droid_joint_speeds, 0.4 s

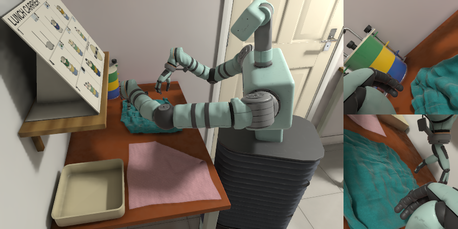R joints 42 38 -7 114 95 -112 29, 513 -184 75, 0 0 -100, 65 76 0, 32, tips 12 17 105, 18 62 105, 3 61 105. L joints 88 27 -69 58 93 -43 8, 680 -51 61, 13 -16 -98, -62 76 -20, 66, tips 13 0 105, 18 -78 105, 3 -78 105. Torso joints 175. Base. Camera 244 920 753, 16 -79 -59, -98 -20 1

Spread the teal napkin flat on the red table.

[-0.01, -0.01, 0.01, -0.01, -0.01, 0.01, -0.02, 0.60, 0.000, 0.000, 0.000, 0.000, 0.000, 0.000, 0.000, 0.000, 0.000, 0.00, -0.02, -0.01, -0.02, -0.04, 0.02, 0.03, 0.18, 0.000, 0.000, 0.000, 0.000, 0.000, 0.000, 0.000, 0.000, 0.000, 0.000, 0.000, 0.000, -0.071]
